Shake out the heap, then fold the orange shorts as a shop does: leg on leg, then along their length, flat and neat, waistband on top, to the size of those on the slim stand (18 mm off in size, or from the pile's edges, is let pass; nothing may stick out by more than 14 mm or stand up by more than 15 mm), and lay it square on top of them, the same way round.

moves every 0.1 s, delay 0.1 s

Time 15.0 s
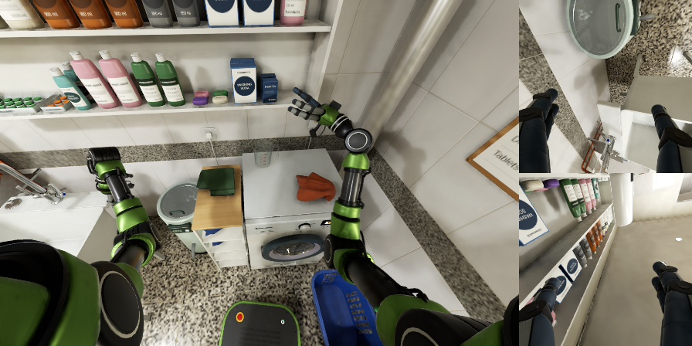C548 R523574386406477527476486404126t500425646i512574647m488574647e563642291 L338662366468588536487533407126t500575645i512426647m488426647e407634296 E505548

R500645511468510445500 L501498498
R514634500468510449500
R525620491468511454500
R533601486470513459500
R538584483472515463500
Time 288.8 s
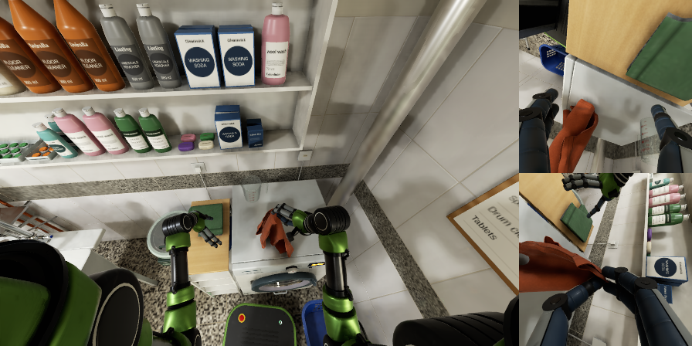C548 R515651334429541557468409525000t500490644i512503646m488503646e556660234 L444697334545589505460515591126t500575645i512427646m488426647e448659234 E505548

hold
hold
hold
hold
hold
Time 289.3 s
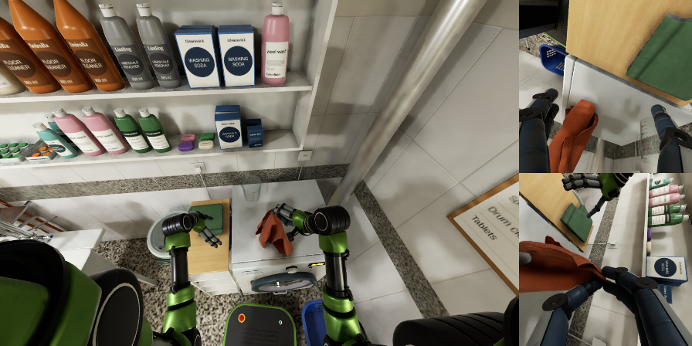C548 R515651334429541557468409525000t500490644i512503646m488503646e556660234 L444697334545589505460515591126t500575645i512427646m488426647e448659234 E505548

hold
hold
hold
hold
hold
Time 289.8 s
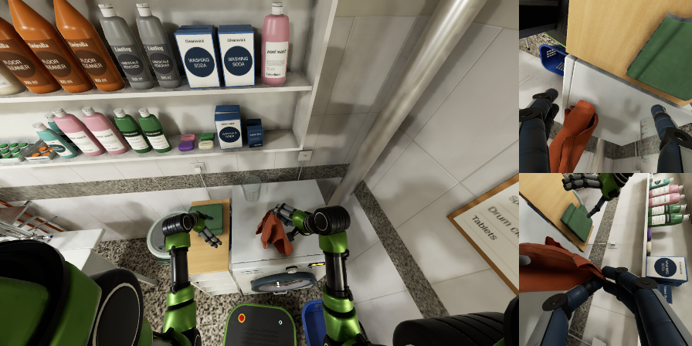C548 R515651334429541557468409525000t500490644i512503646m488503646e556660234 L444697334545589505460515591126t500575645i512427646m488426647e448659233 E505548

hold
hold
hold
hold
hold
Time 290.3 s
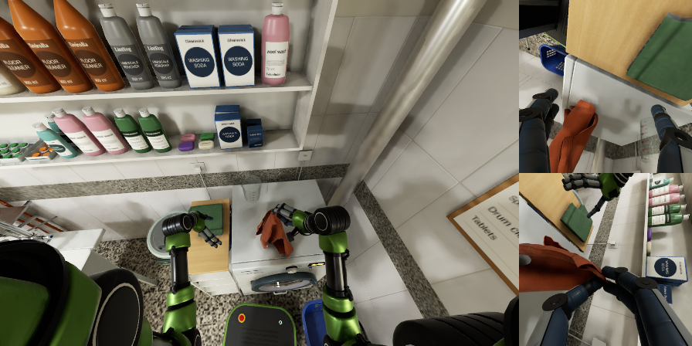C548 R515651334429541557468409525000t500490644i512503646m488503646e556660234 L444697334545589505460515591126t500575645i512427646m488426647e448659233 E505548

hold
hold
hold
hold
hold
hold
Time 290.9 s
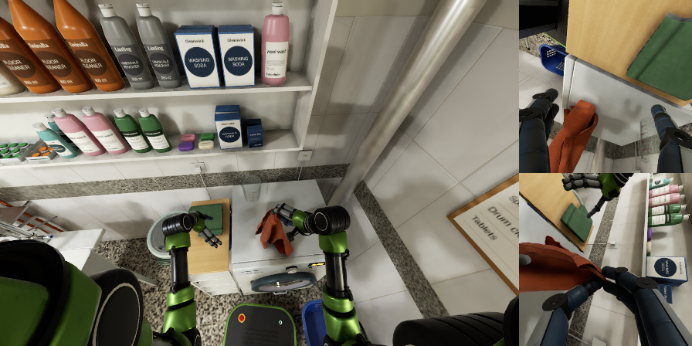C548 R515651334429541557468409525000t500490644i512503646m488503646e556660234 L444697334545589505460515591126t500575645i512427646m488426647e448659233 E505548

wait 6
R501491506502503502500
R501482513504505503500t500523486i500479488m500482489
R501474520505507504500t500527483i500476486m500478487
R501470522505508505500t500528483
R501469523505508505500i500476485
R502469522505508506500t500527483
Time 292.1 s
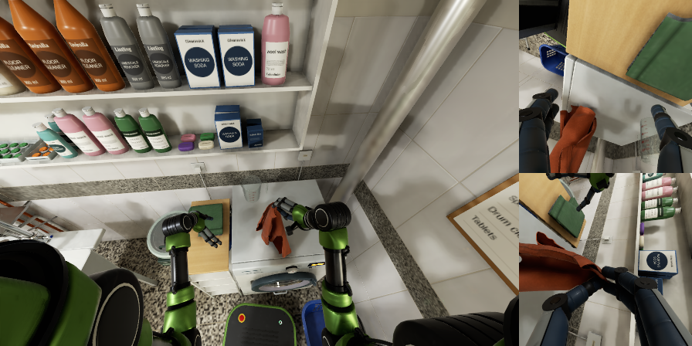C548 R515645339431536563473407524000t500491644i512503646m488503645e555660239 L444697334545589505460515591126t500575645i512427646m488426647e448659234 E505548

R502469522506508506500
R502469523506509506500
R501469527506511505500
R501468531505512504500
R501468534505513503500
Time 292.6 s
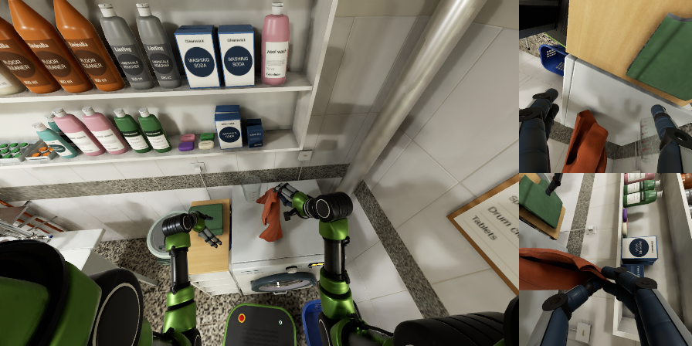C548 R516632350438525574483403519000t500491644i512503646m488502645e554659250 L444697334545589505460515591126t500575645i512427646m488426647e448659233 E505548

R501467535505514503500
R501467536505514503500
R501468534505514503500
R500476524
R500485513502506502500
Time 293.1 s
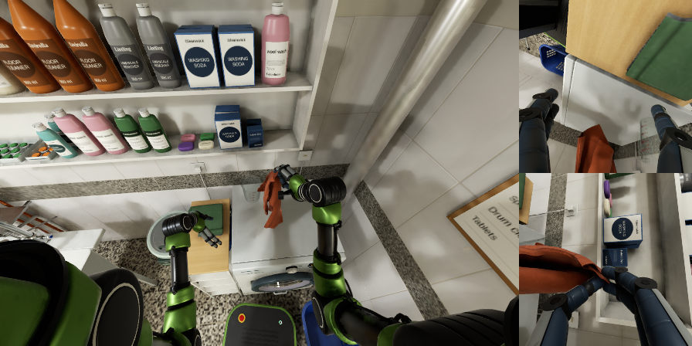C548 R516621363450519584490402516000t500491643i512503646m488502645e552656260 L444697334545589505460515591126t500575645i512427646m488426647e448659233 E505548

R500493504501503501500
hold
hold
hold
hold
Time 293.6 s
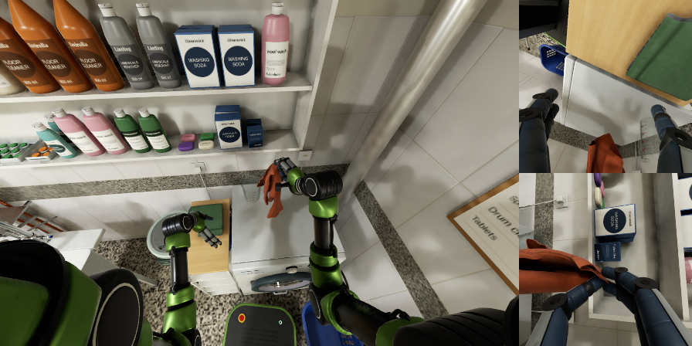C548 R516618367454517587492401515000t500491643i512503646m488502645e550655264 L444697334545589505460515591126t500575645i512427646m488426647e448659233 E505548

hold
hold
hold
hold
hold
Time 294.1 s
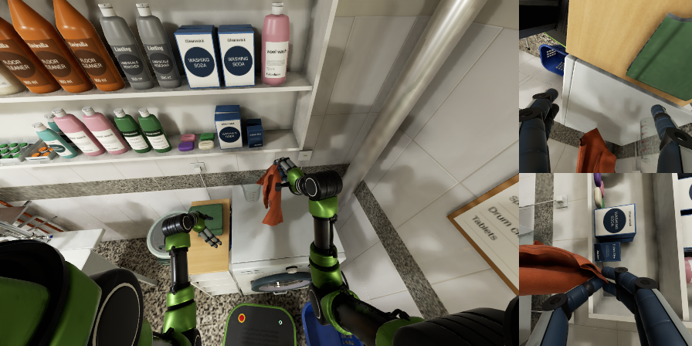C548 R516618367454517587492401515000t500491643i512503646m488502645e550655264 L444697334545589505460515591126t500575645i512427646m488426647e449659233 E505548

hold
hold
hold
hold
hold
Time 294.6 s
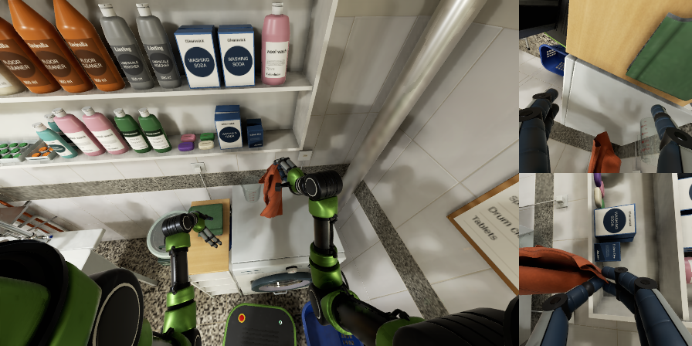C548 R516618367454517587492401515000t500491643i512503646m488502645e550655264 L444697334545589505460515591126t500575645i512427646m488426647e448659233 E505548

hold
hold
hold
hold
hold
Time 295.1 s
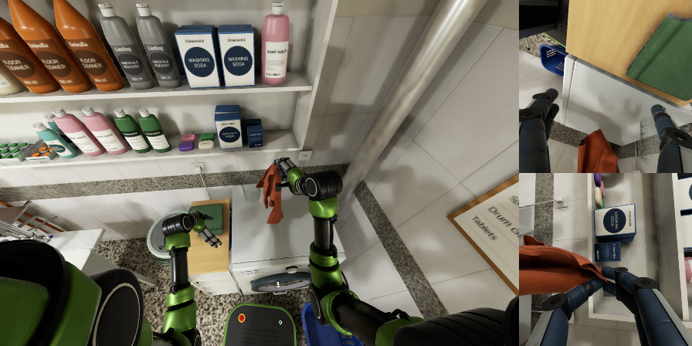C548 R516618367454517587492401515000t500491643i512503646m488502645e550655264 L444697334545589505460515591126t500575645i512427646m488426647e449659233 E505548

hold
hold
hold
hold
hold
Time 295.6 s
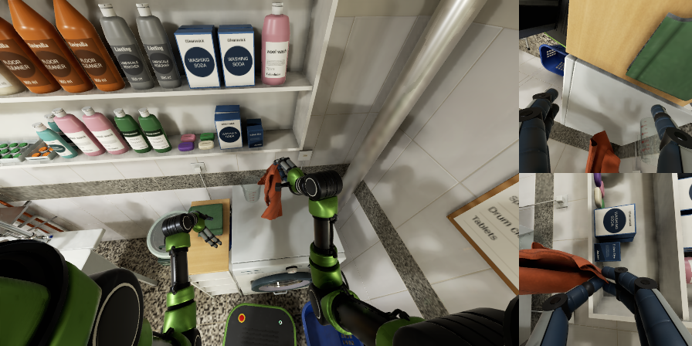C548 R516618367454517587492401515000t500491643i512503646m488502645e550655264 L444697334545589505460515591126t500575645i512427646m488426647e448659233 E505548

hold
hold
hold
hold
hold
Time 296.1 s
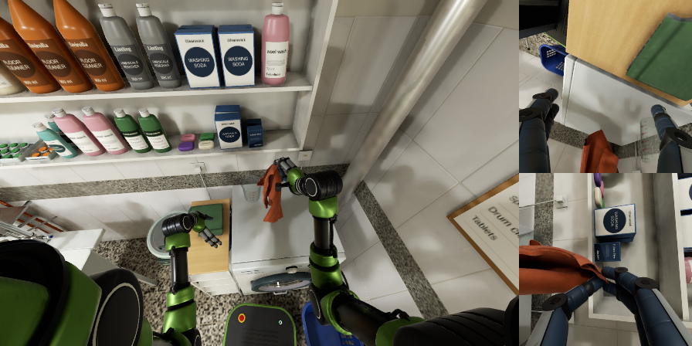C548 R516618367454517587492401515000t500491643i512503646m488502645e550655264 L444697334545589505460515591126t500575645i512427646m488426647e448659233 E505548

hold
hold
hold
hold
hold
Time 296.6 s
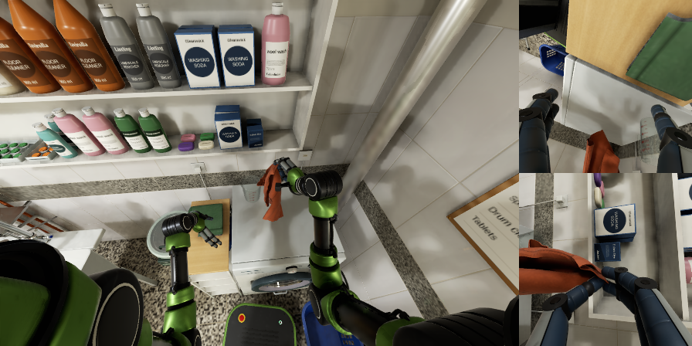C548 R516618367454517587492401515000t500491643i512503646m488502645e550655264 L444697334545589505460515591126t500575645i512427646m488426647e448659233 E505548

hold
hold
hold
hold
hold
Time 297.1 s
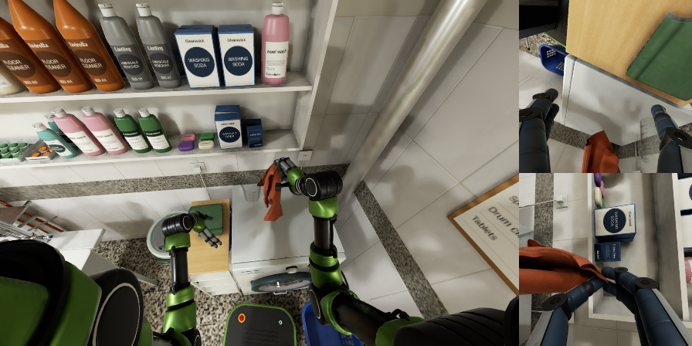C548 R516618367454517587492401515000t500491643i512503646m488502645e550655264 L444697334545589505460515591126t500575645i512427646m488426647e448659233 E505548

hold
hold
hold
hold
hold
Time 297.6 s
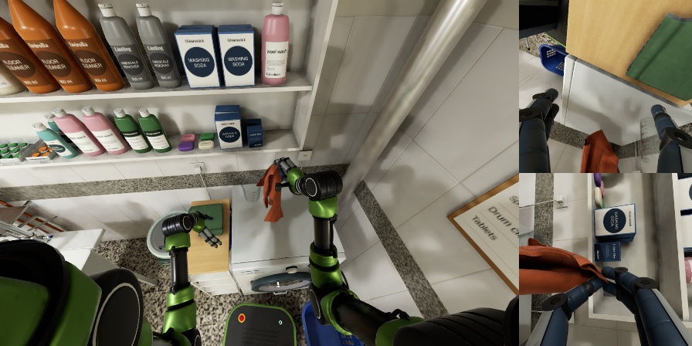C548 R516618367454517587492401515000t500491643i512503646m488502645e550655264 L444697334545589505460515591126t500575645i512427646m488426647e448659233 E505548

hold
hold
hold
hold
hold
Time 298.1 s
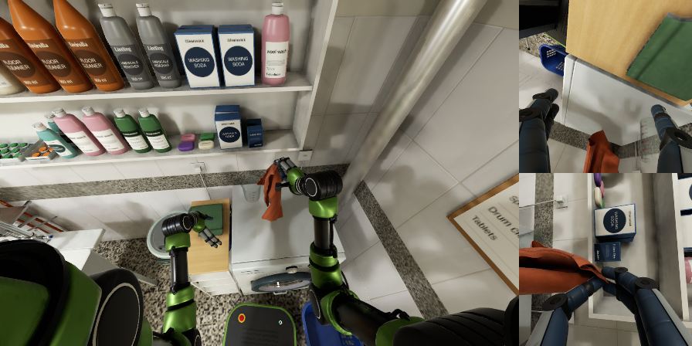C548 R516618367454517587492401515000t500491643i512503646m488502645e550655264 L444697334545589505460515591126t500575645i512427646m488426647e448659233 E505548

hold
hold
hold
hold
hold
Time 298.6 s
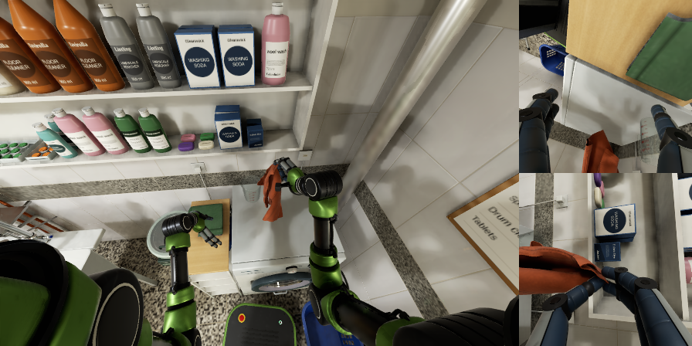C548 R516618367454517587492401515000t500491643i512503646m488502645e550655264 L444697334545589505460515591126t500575645i512427646m488426647e448659233 E505548

hold
hold
hold
hold
hold
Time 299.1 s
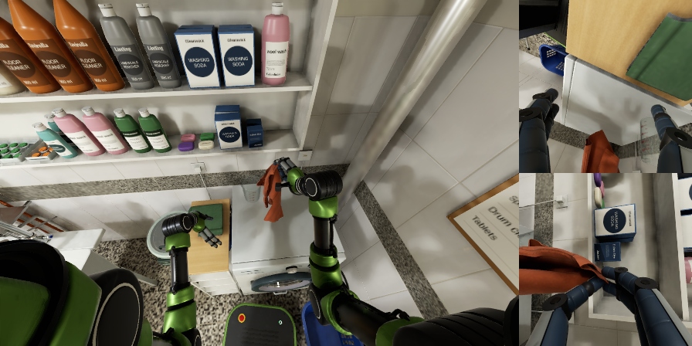C548 R516618367454517587492401515000t500491643i512503646m488502645e550655264 L444697334545589505460515591126t500575645i512427646m488426647e448659233 E505548

hold
hold
hold
hold
hold
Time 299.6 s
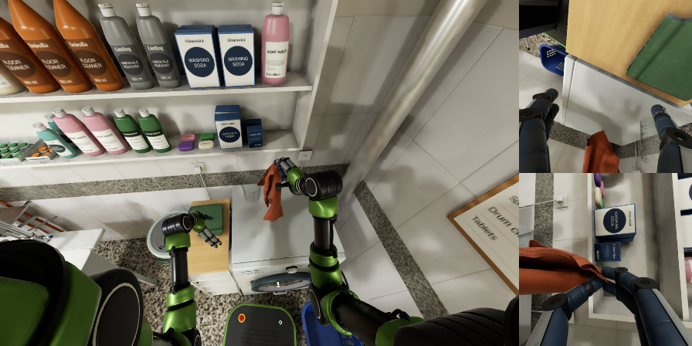C548 R516618367454517587492401515000t500491643i512503646m488502645e550655264 L444697334545589505460515591126t500575645i512427646m488426647e448659233 E505548

hold
L503498498498495504500t500498500i500503500m500503500
L506497498495489507500t500489500i500511500m500511500
L509497497493484510500t500488500i500512500m500512500
L510496497493482511500t500488500i500511500m500511500
L510496497493482512500t500489500i500511500m500511500
L510496498493482512500t500489500i500512500m500511500
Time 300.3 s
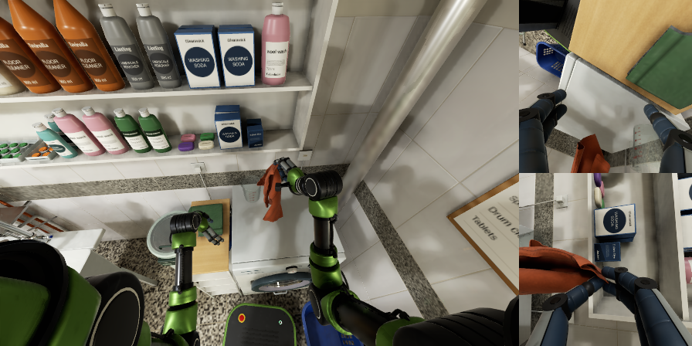C548 R516618367454517587492401515000t500491643i512503646m488502645e550655264 L446697334535593504445517582104t500561646i512440647m488440647e447659232 E505548

L510496498492482512500t500489500i500512500m500511500
L510496498492482512500t500489500i500511500m500511500
L510496498492481512500t500489500i500512500m500511500
L510496498493481512500t500489500i500512500m500511500
L510496498493481512500t500488500i500512500m500512500
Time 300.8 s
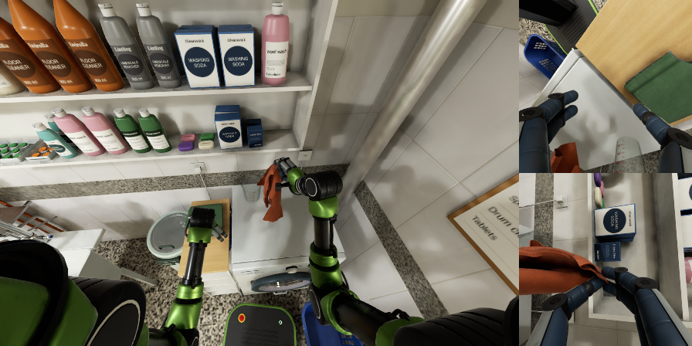C548 R516618367454517587492401515000t500491643i512503646m488502645e550655264 L450696333519598501425514565070t500545646i512458647m488456647e444659238 E505548

L510496497494483511500t500488500i500511500m500512500
L511497498500487505500t500495499i500504499m500504499
L511498499508492499500t500484496i500513497m500512497
L512499500515496495500t500496499i500503499m500503499
R500499498 L512500500518498493500t500487497i500510498m500510498
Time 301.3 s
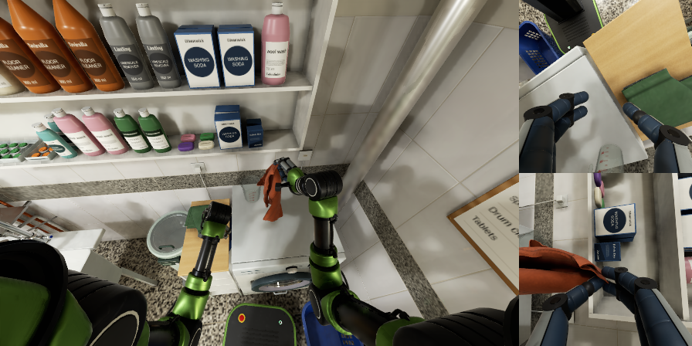C548 R516618366454517587492401515000t500491643i512503646m488502645e550655264 L453695333511599503413508549039t500528644i512472645m488471645e444659239 E505548

L512500500520499492500t500505502i500496502m500498502
L512500500520499491500
L513500501521499491500
L513500501521499491500m500498500
L513500501521499491500
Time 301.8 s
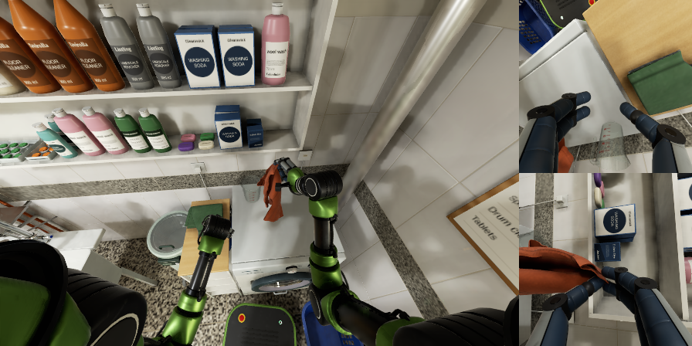C548 R516618367454517587492401515000t500491643i512503646m488502645e550655264 L458695334520594529413504549043t500530645i512470647m488471647e440658226 E505548

L513500501521499491500
L512500501521499491500
L513500501521500491500
L514501504521501490500
L515502508521502489500
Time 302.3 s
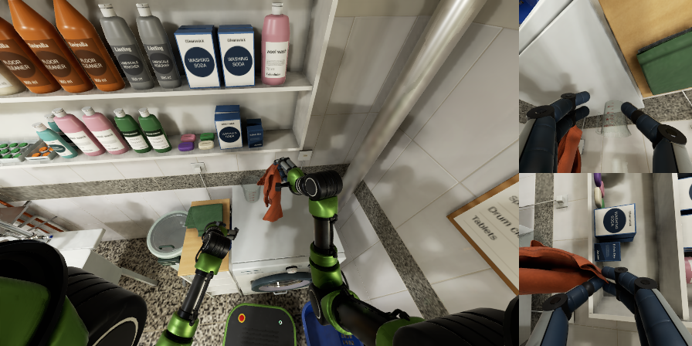C548 R516618367454517587492401515000t500491643i512503646m488502645e550655264 L463695336530580553412500548043t500531646i512470647m488470647e435654215 E505548

L515503511521503487500
L516503513521504487500
L515503513521504487500
L516503513521505487500
L516503513521504487500
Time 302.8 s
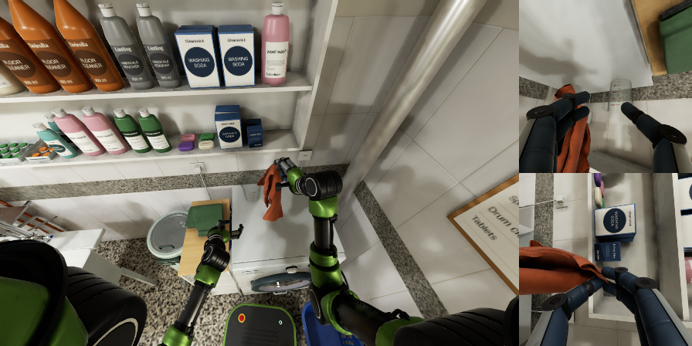C548 R516618367454517587492401515000t500491643i512503646m488502645e550655264 L469696342543556571414500552043t500531646i512470647m488470647e434653211 E505548

L517503513521504487500
L519503514520504487500
L521504516519504486500
L522504518518504486500
L523503519518503487500
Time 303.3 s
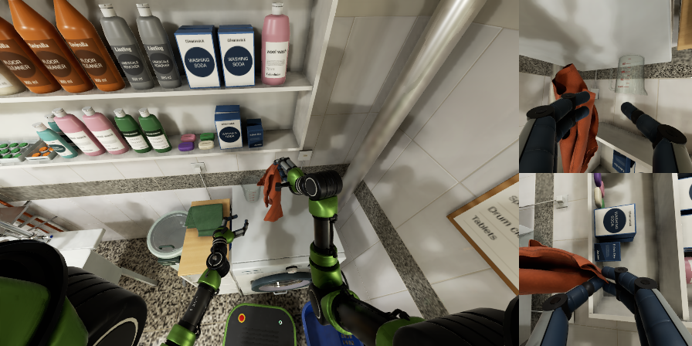C548 R516618367454517587492401515000t500491643i512503646m488502645e550655264 L476697348554528580417500556044t500531646i512470647m488470647e436655217 E505548

L523502519518503487500
L523501518517503488500
L517500513513502490500
hold
hold
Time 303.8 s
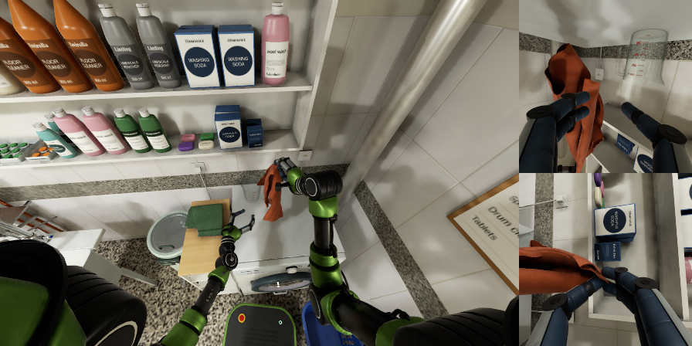C548 R516618367454517587492401515000t500491643i512503646m488502645e550655264 L484697355558502581419500558044t500531646i512470647m488470647e438658227 E505548

hold
hold
hold
hold
hold
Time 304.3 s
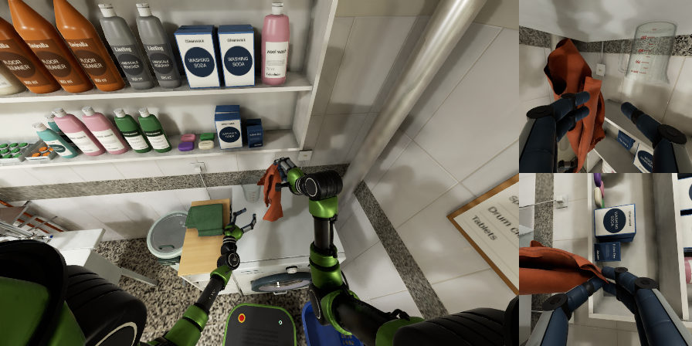C548 R516618367454517587492401515000t500491643i512503646m488502645e550655264 L484697356559500581419500559044t500531646i512470647m488470647e439658228 E505548

hold
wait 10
L509501504
L516502510
L523503515
L525504516
